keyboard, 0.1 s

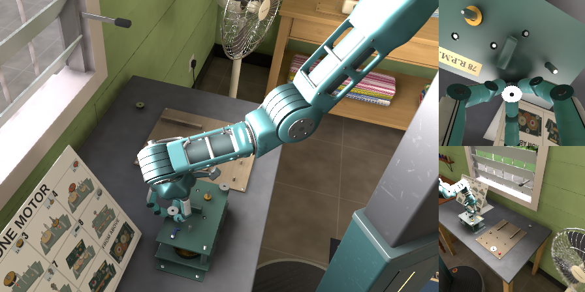R -38 798 590, 0 100 0, -32 0 -95, 19, tips 0 -18 151, 16 9 151, -15 9 151. Base. Camera 892, 6 70 71, 100 -9 0

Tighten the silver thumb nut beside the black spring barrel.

> d1 f1 e2 x15 thumb 0 -6 3 index 8 5 5 middle -6 3 4
